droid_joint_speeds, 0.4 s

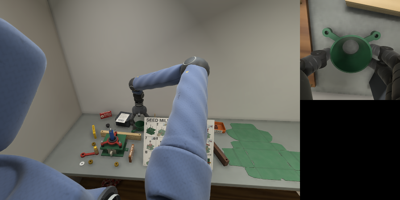R joints 106 12 -123 85 -62 17 63, 846 3 63, 0 0 -100, -17 99 0, 69, tips 0 -47 176, 15 45 178, -15 45 178. Torso joints 684. Base. Camera 10 -239 798, 84 16 -51, 19 -98 -1

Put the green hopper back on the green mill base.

[0.06, 0.00, -0.01, 0.03, 0.00, 0.04, 0.02, 0.64, 0.000, 0.000, 0.000, 0.000, 0.000, 0.000, 0.000, 0.000, 0.000, 0.000, 0.000, 0.000, 0.000]
